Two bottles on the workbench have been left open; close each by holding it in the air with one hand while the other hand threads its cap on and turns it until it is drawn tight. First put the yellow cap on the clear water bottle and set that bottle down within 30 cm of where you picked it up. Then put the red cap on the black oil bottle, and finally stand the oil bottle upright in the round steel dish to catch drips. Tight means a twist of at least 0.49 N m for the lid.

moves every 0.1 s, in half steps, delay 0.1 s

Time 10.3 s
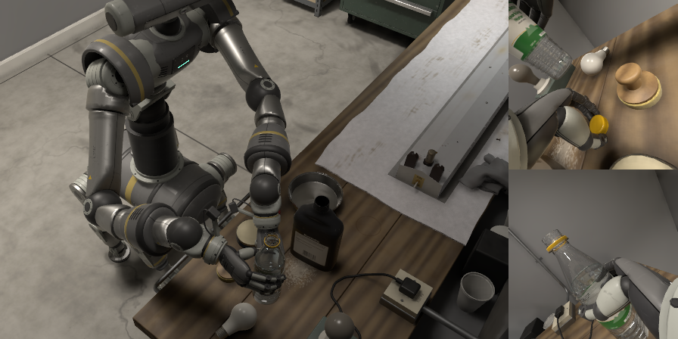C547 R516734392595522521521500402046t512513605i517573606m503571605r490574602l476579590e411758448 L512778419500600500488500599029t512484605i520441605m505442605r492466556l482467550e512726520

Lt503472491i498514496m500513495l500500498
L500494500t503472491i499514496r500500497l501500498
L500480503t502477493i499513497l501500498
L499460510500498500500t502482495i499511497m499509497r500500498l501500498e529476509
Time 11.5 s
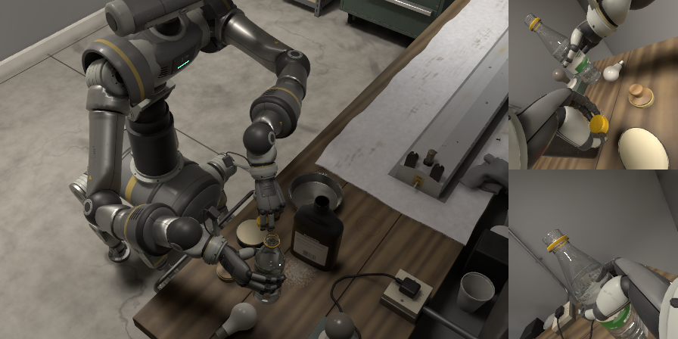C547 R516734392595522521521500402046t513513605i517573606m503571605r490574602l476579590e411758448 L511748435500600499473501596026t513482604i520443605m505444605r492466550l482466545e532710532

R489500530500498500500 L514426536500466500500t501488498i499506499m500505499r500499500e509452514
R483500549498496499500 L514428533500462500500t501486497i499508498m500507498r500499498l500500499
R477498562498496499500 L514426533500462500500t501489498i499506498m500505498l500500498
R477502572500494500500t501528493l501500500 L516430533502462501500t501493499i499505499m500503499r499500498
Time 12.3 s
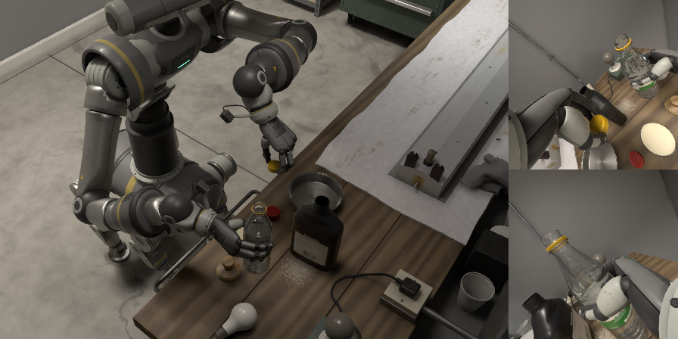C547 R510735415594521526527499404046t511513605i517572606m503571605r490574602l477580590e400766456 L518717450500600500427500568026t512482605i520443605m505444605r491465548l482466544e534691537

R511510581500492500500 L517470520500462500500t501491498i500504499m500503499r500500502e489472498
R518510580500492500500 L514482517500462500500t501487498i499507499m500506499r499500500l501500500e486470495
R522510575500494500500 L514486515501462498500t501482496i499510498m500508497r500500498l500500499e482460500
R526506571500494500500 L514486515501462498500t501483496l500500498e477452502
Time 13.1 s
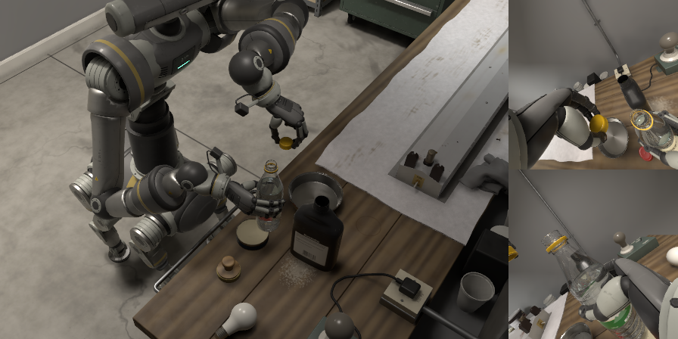C547 R519739447592520534535499406046t511513604i517572606m503571605r490574602l476580590e408778470 L524707458500600500402500518025t513481604i520443605m505444605r491464548l482466544e527674537

R536504553 L511496509500476500500t500496499r500501501l500501501
R531500546 L505494507500486500500t500497499i500503499m500501499r500501502l501501502
R525502538499498502500 Lt500496500r500501503l501501503
R516500522 Lt500491498i500504499m500503499
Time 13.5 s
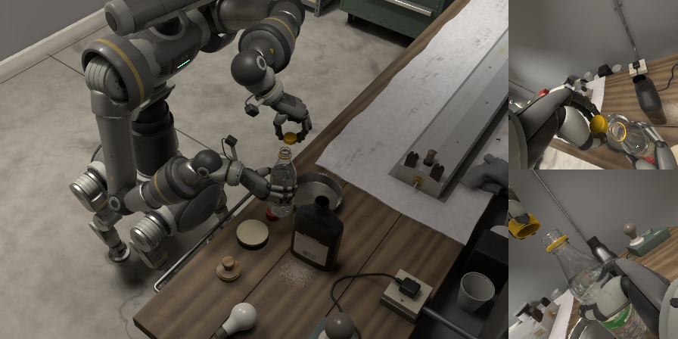C547 R527740459591520536537499407046t512513604i517573606m503571605r490574602l476580590e417782476 L526706460500600500400500501026t512483604i520443605m505444605r492465549l482466544e525673536

R506498508 Lt501486498i499506499m500505499r500499500l500499500
L497498500500500500500t501485496i499507498m500506498r500499498
Lt501487497m500506498l500500498
L500500500t501491499i499506499m500504499r500499498l500500498
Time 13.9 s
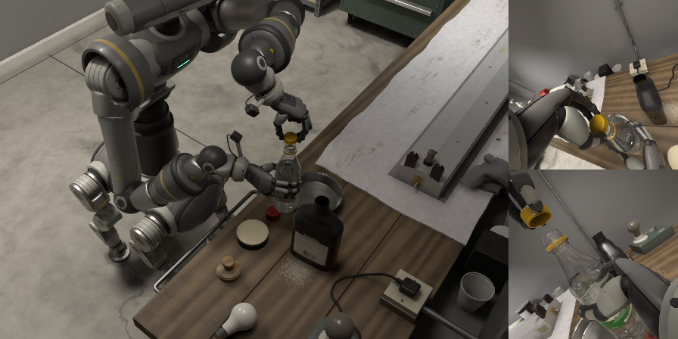C547 R529740462591521536537498407046t512513604i517573606m503571605r490574602l476580590e420782478 L526706460500600500400500501025t512481604i520443605m505444605r492464550l482465545e525673536

R499500502 L502506501t501493499i499505499r500500498
R497500503503500500500 L500512503500498500500t501493499i499504499r500500499
R497498503504500501500 L500516503t501495499m500502499r500501500l500500501
R499498502504500501500 L500518503t500496499i499503499r500501502
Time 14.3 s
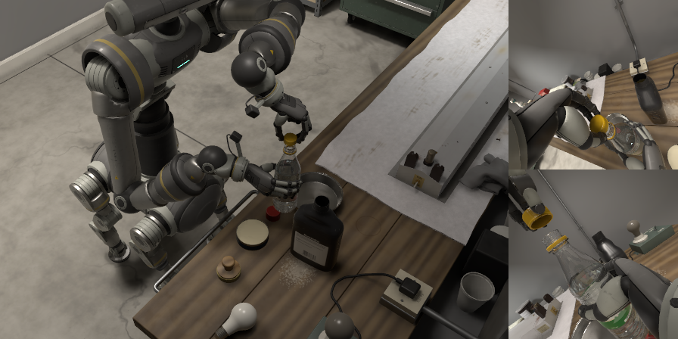C547 R529740462591520537538499407046t512513604i517573606m503571605r490574602l476580590e420782478 L526707460500600500400500500025t512482605i520443605m505444605r492464547l482465543e525674536

L500518503i499502500m500501500l501501502
R500498503 L502518501r500501503l501501502
L500514500t501491498i499504499m500503499r500500501
R500498500t504528494l499501500 L500512500t501490498i499506498m500505498l500499500
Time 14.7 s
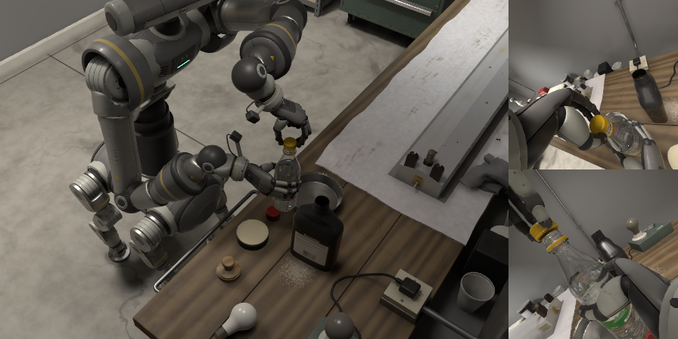C547 R529740463591520537537501407046t512513604i517573606m503571605r490574602l476580590e420783479 L527711460500600500400500500027t512482604i520443606m505444605r492465550l482466545e527676536

L500506500500506500500t502480495i499511497m500510496e503494505
L500502500500514500500t503468488i498517494m500515493r500500499e505486512
Rt504528493l501498501 L499498502500528500500t504463484i498520493m500517492r500499498l500500499e511482523
R499498502500500500500 L499498502500544500500m499517492l500500498
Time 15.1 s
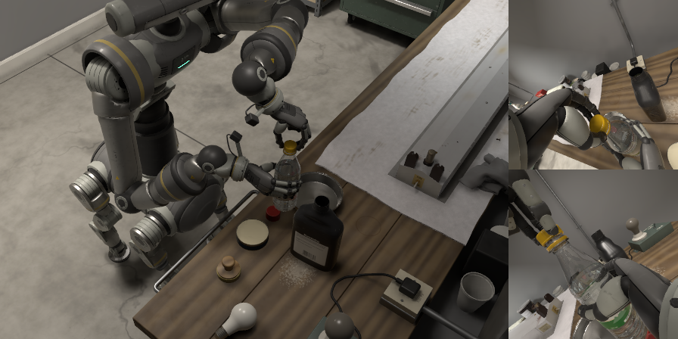C547 R529740462591520537538501407046t512513605i517573606m503571605r490574602l476581590e420783479 L527713460500600500400500505024t513481604i520444605m505445605r492465550l482465545e527675537

L502500501500566500500r500499498
L503502500500588503500m499518492
L503500500499600502500
L500498500500602500500
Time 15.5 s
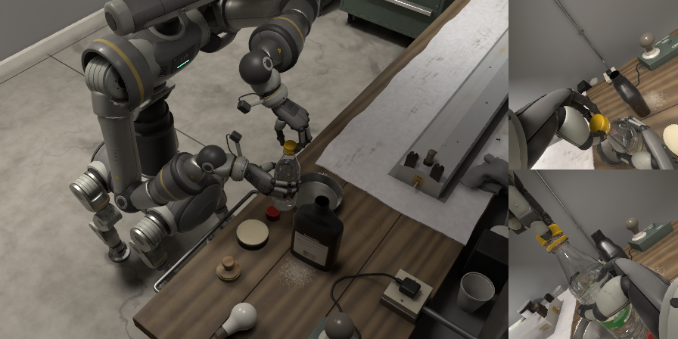C547 R529741463591520537537502407046t513513605i517573606m503571605r490574602l477579590e420783479 L527713460500600501414499551023t513480604i521444605m504445605r492464548l482465543e536676546

L497498500500602500500e543540545
L498500499499602502500t503466485m497517492r499500499
R500498500 L500500500499602502500t503467486i496518493
L500500500500602500500
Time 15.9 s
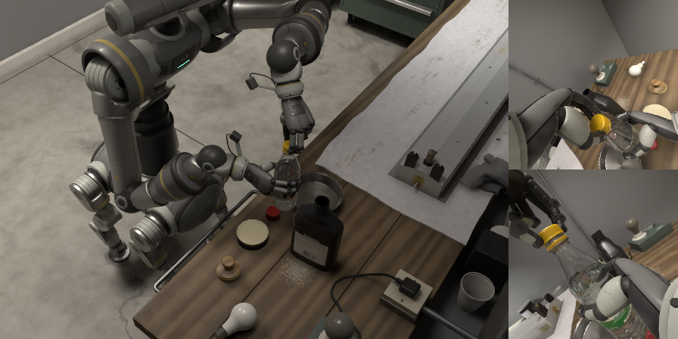C547 R529740463591520537537501407046t513513605i517573606m503571605r490574602l477579590e420783479 L527713460500600500473500596023t513480604i522444605m506445605r492464547l482465543e545685556

L500500500500602500500t504466485i496519493l500499500
L500502500500602500500t504464484i496520493m501517492e488530463
L500502500500602500500
L498500499498602499500
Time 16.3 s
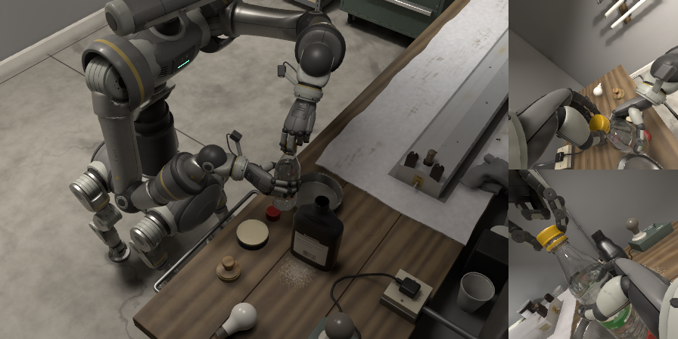C547 R529740463591520537537502407046t513513605i517573606m503571605r490574602l477579590e420783479 L527713460499600500547500588022t514480604i520444605m503446605r491464547l481465543e546695552

L497500500498572499500e464496444
Rt502528493l499499500 L497500500500532500500t502465484
hold
Lt501466485
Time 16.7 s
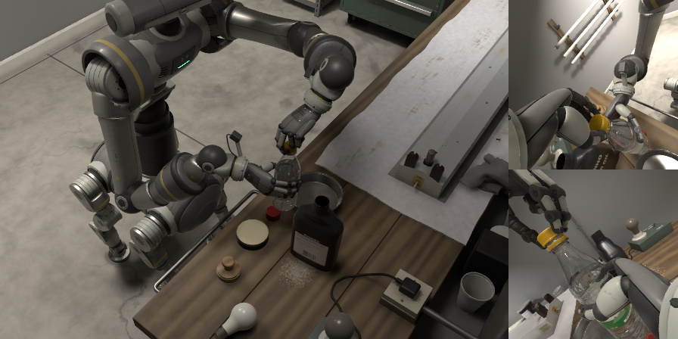C547 R529740463591520537537501407046t513513605i517573606m503571605r490574602l476579590e420783479 L526713460499600500585501553022t514480604i520444605m503446605r491464547l481465543e539696542

Rl499498501
hold
Lt500476492i498513496m501511495
Lt500494499i500503499m500503499
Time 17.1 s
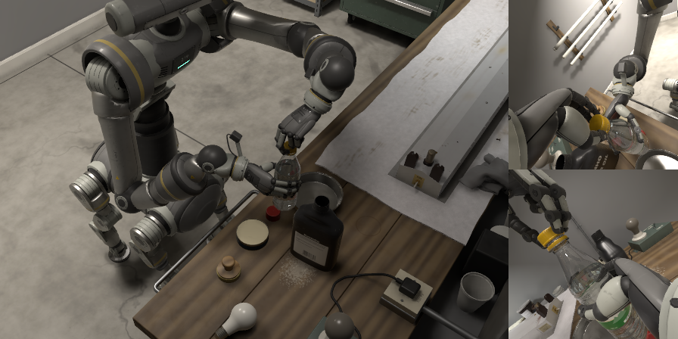C547 R529740463591520537537501407046t513513605i517572606m503571605r490574602l476578591e420783479 L526713460499600500585501553022t514480604i520444605m503446605r491464547l481465543e539696542

Lt500501500i500499500m500499500
hold
Li500499500m500499500
Lt500500499
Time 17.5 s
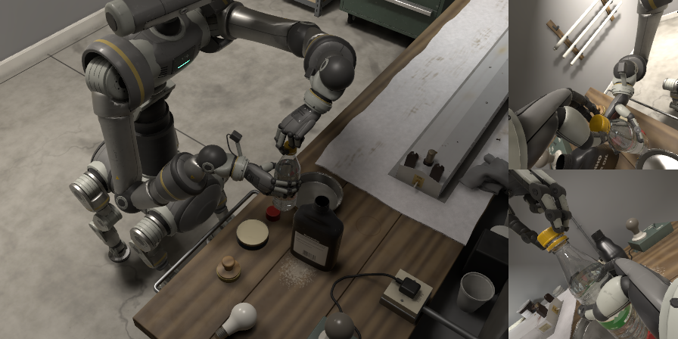C547 R529740463591520537537502407046t513513605i517572606m503571605r489574602l476578591e420783479 L526713460499600500585501553027t514482605i520442606m503444605r491464547l481465543e539696542

Rl500499500 Lt500503500i500497500m500497500
Lt500506500i500493500m500492500r500501503l501502502
Lt499507500i500492500m501490500l500501502
Lt499504500i500495500m502493500r500501506l500502504
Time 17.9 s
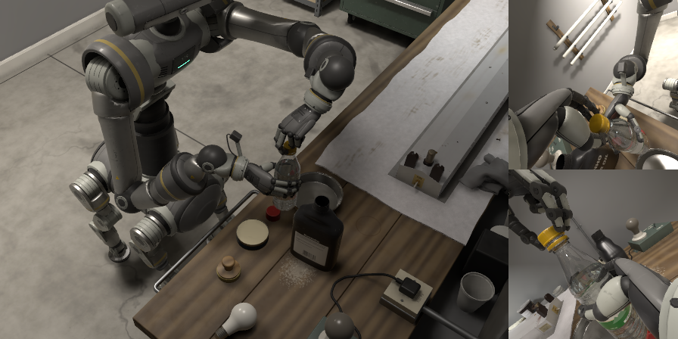C547 R529740463591520537537502407046t513513605i517572606m503571605r489574602l476578591e420783479 L526713460499600500585500553033t514485604i520438606m503440605r491464547l482465543e539696542

Lt499501500m502497500r500501504
Lm501500500r500500503
L500498500498494499500r500500502l501500501
L502498501500482497500l501500501
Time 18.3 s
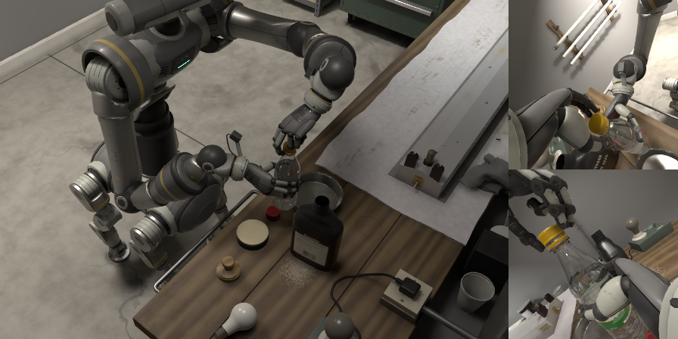C547 R529740463591520537538502407046t513513605i517572606m503571605r489574602l476578591e420783479 L526713460499600500585500553042t513488604i520433606m505434605r491466553l481467547e539696542

L502498504501460498500r500500502l501500501
Rt501529494r500498500 L500498503501428498500l500500501
L499500502500404500500l500500501e534474564
L499498502498398499500r500501501l500500502
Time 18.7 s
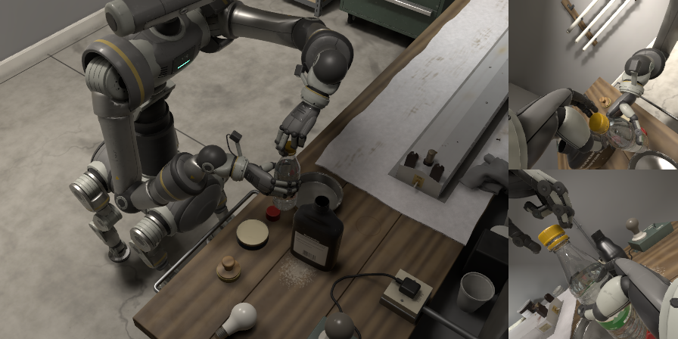C547 R529740463591520537538502407046t513513605i517572606m503571605r489574602l476578591e420783479 L527713460501600501564499577042t513488604i520433606m505434605r491466555l482467548e544695549

Rt501529493r500497500 L499498502500400500500
L498500499499402502500
L498500499499402502500
L497498500499398502500e470444482
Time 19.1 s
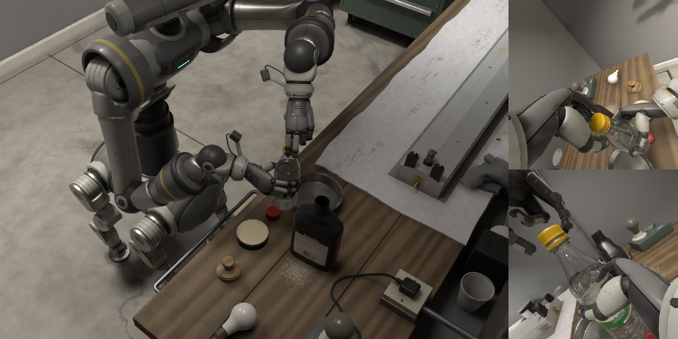C547 R529740463591520537538501407046t513513605i517572606m503571605r489574602l476578591e420783479 L527713460501600501494499600042t513488604i520433606m505434605r491466556l482467550e546685557

L497498500500394500500
L500500500500392500500e447452448
L501500498500390500500
L500498500500390500500
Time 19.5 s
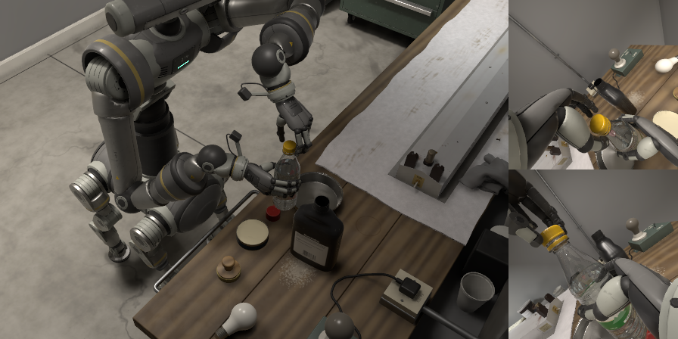C547 R529740463591520537538502407046t512513605i517572606m503571605r489574602l476578591e420783479 L527713460499600501425499567042t513488604i520433606m505434605r491466556l482467550e538674550

L497498500500394500500e433492431
L497500500500430500500
L497500500501472498500
hold
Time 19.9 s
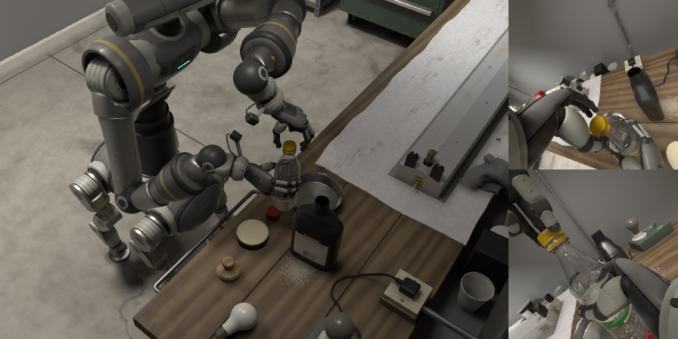C547 R529740462591520537537502407046t512513605i517572606m503571605r489574602l476578591e420783479 L526713460499600500400499502042t513488604i520433606m505434605r491466556l482467550e525672537

L500500500500500500500t500499500i500501500m500501500
Lt500495500i500505500m500505500
Lt500492500i500508500m500508500
Lt500489500i500511500m500510500
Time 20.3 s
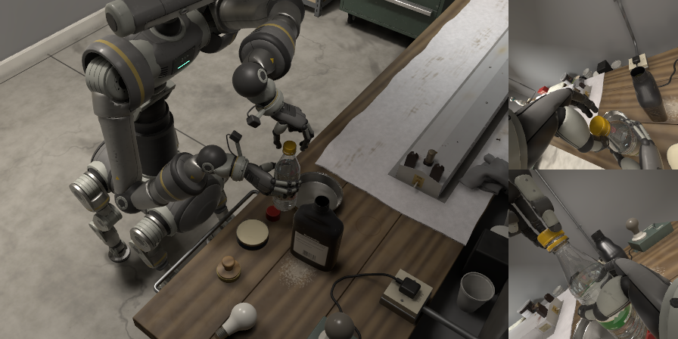C547 R529740463591520537537502407046t512513605i517572606m503571605r489574602l476578591e420783479 L527713460499600501400499499039t513487604i520435606m505435605r491466556l482467550e525672537

Lt500490500i500506500m500505500
Rm501495500r500496500l501500500 Lt500502500i500506500
Lt501489497i499506498m500505498r500500499l501500499
Lt502475491i498513496m500512495r500500497l501500498
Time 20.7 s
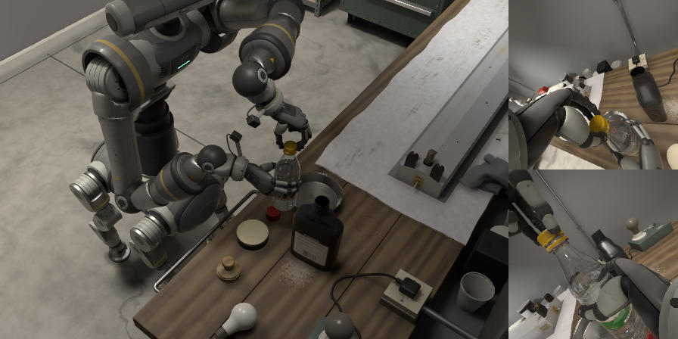C547 R529740463591520537538502407046t512513605i517572606m503571605r489574602l476579590e420783479 L527713460499600501400499500027t513482605i520443606m505442606r491466556l482467550e525672537

Rl500501500 L500500500500502500500t504465486i498515494m500515493
L500500500500532500500t502473491i498512496m500512495l501500498
L500500500500568500500r500500498l501500498
L500500503499588502500r500500498e555502562
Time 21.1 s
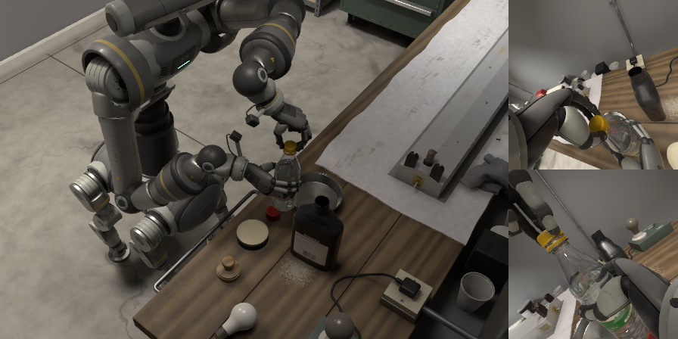C547 R529740462591520537537502407046t512513605i517572606m504571606r489574602l476580590e420783479 L526713460500600501400499509024t513480604i520444605m506443605r491467553l482467548e526672538

L499500502499592502500t502471488i499514495m499513494r500500498l500500498
L499500502500592500500t503467486i498516494m499515493r500500498l500500498
L500500500500594500500t503464483i498518493m499517492r500500498
L502500501500594500500t503465484r500500498l500500498e543536543
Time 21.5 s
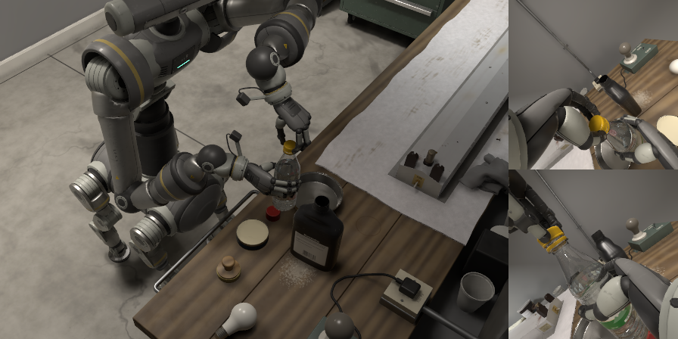C547 R529740463591520537537502407046t512513605i517572606m504571606r489574602l476580590e420783479 L526713460500600501428499569023t513480604i520444605m505443605r492467551l482467546e538675551

L502498501499590502500t502470488i498516495m500515494
L500498500499560502500t501487497i499507498m500506498l501500500
Rt503528493m499494499l499500500 L501498498499524502500t500501500i499500500m501500500r500500501l500500501
L498498499i500499500m500499500
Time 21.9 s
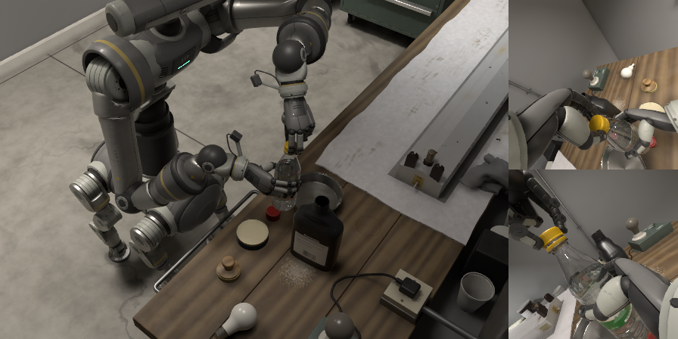C547 R529740463591520537537502407046t512513605i517573606m504571606r489574602l476580590e420783479 L527713460500600501480499598024t514480604i520444605m505443605r492467549l482467544e545683557

L499500502500500500500t499500500
Lt499500500i500499500m500499500
Lt499501500i499498500m500498500
Lt499505500i499494500m500494500r500500501l500500501
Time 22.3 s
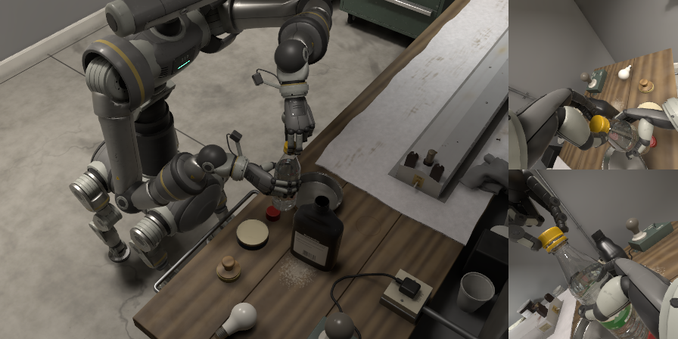C547 R529740463591520537538502407046t512513605i517572606m503571606r489574602l476580590e420783479 L527713460500600500482500598028t514483605i520442606m505442605r492467550l482467545e546683557

Lt499507499i500492500m500492500r500500502l500500503
Lt499505500i501494500m500494500
Lt499502500r500500502l501500503
Lr500500502
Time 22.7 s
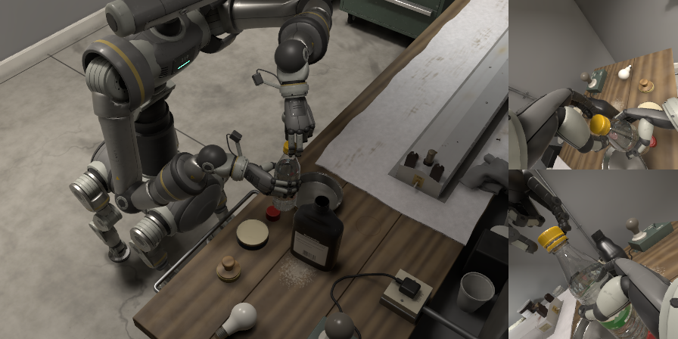C547 R529740463591520537538502407046t512513605i517572606m503571606r489574602l476580590e420783479 L527713460500600500482500598041t513488604i520434606m505434605r492467552l482467547e546683557

L500498500i500499500
L500490500t500502500i500497500m500497500r500500502l500500501
L497480500t500501500i500499500m500499500
L497476500t500504500i500496500m500496500
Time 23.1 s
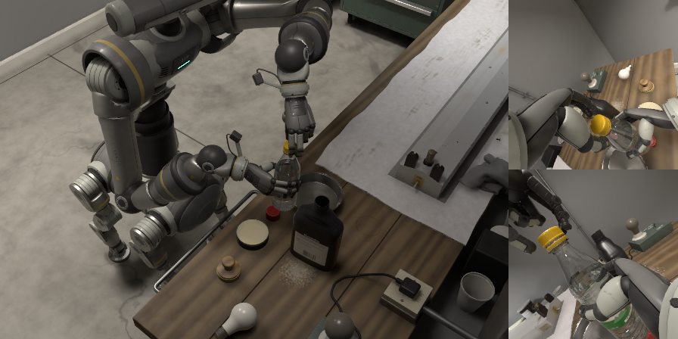C547 R529740463591520537538502407046t512513605i517572606m503571606r489574602l476580590e420783479 L527712460500600501482500598043t513489605i520433606m505433605r492467554l482467549e545683557

L500478500m500496500r500499501
L500486500i500497500
hold
hold
